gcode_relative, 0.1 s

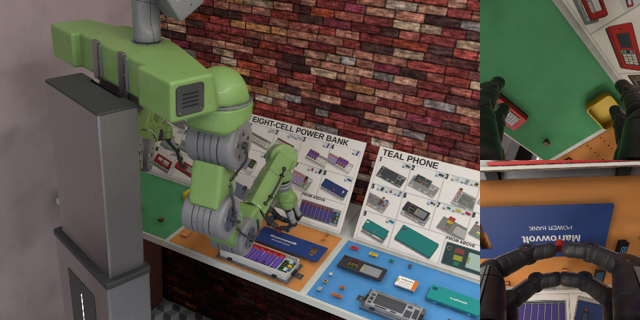R 468 -25 50, 15 5 -99, -33 94 0, 4, tips 19 -10 131, 18 10 131, -18 6 129, -18 -6 129. L 337 456 111, 0 -1 -100, 92 -39 0, 126, tips 18 74 147, 18 -74 147, -18 -74 147, -18 74 147. Base. Camera -628 -1095 1029, 58 68 -45, 77 -64 4

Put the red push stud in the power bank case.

T1 G91 G1 X-15.7 Y-18.9 Z0.3 A0.0 B0.0 C0.0 S0.0
